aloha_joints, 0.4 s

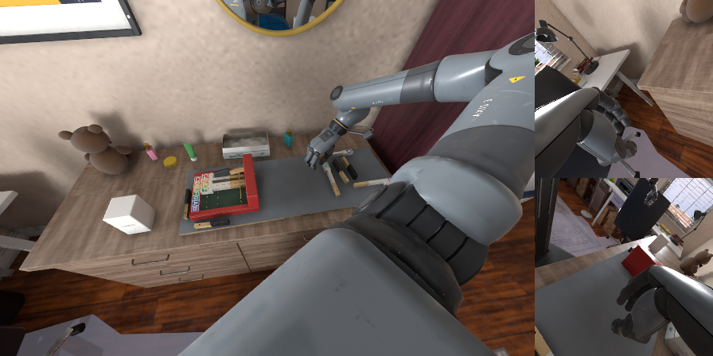R joints 12 114 -43 100 155 -60 -106, 364 -508 134, 1 1 -100, 21 98 1, 23, tips 16 27 124, 25 66 124, 6 66 125, -13 40 67. L joints -35 71 16 127 40 -58 56, 439 453 175, 2 -1 -100, -90 -43 -1, 23, tips 17 -27 124, 25 -67 125, 6 -67 125, -14 -68 121. Torso joints 699. Base. Head -38 52. Camera 109 -81 649, 49 -36 -79, -61 -79 -2
[-0.619, 1.244, 0.285, 2.220, 0.705, -1.011, 0.977, 0.24, 0.017, -0.027, 0.124, 0.025, -0.067, 0.125, 0.006, -0.067, 0.125, -0.014, -0.068, 0.121, 0.205, 1.995, -0.755, 1.750, 2.703, -1.046, -1.843, 0.23, 0.016, 0.027, 0.124, 0.025, 0.066, 0.124, 0.006, 0.066, 0.125, -0.013, 0.040, 0.067, 0.699, 0.000, 0.000, 0.000, -0.655, 0.902]

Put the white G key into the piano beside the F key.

[-0.617, 1.244, 0.283, 2.218, 0.706, -1.009, 0.977, 0.24, 0.017, -0.027, 0.124, 0.025, -0.066, 0.125, 0.006, -0.067, 0.125, -0.015, -0.068, 0.121, 0.111, 1.973, -0.852, 1.615, 2.861, -0.948, -1.943, 0.23, 0.016, 0.027, 0.124, 0.025, 0.065, 0.124, 0.006, 0.067, 0.125, -0.013, 0.040, 0.067, 0.699, 0.000, 0.000, 0.000, -0.655, 0.902]
